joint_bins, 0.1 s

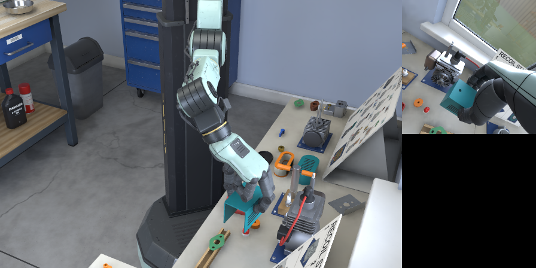R joints 23 33 68 32 -82 -59, 713 -139 181, -1 1 -100, 80 61 0, 52, tips 20 20 149, 31 91 150, 8 91 150, -13 52 68. Torso joints 789. Camera 1486 -505 887, -80 27 -53, 31 95 0

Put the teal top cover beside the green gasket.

129 131 110 130 141 122 82 128 128 128 128 128 128 128 128 128 128 128 128 128
